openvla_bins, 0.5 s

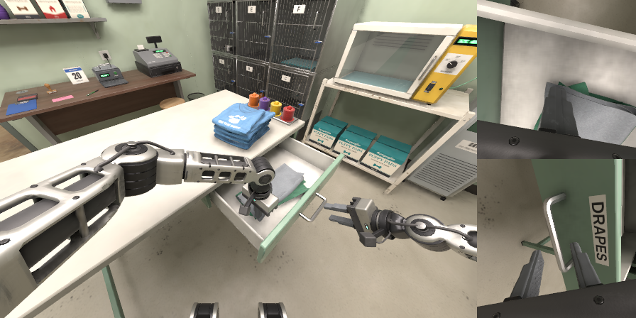R 304 175 521, -47 9 88, -46 -87 -16, 36. L 70 193 557, 5 77 64, -67 -44 59, 0. Base. Head 0 43. Camera 1244, 0 -73 -68

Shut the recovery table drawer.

119 130 145 128 130 128 84 128 128 128 128 128 128 1 128 128 128 128 128
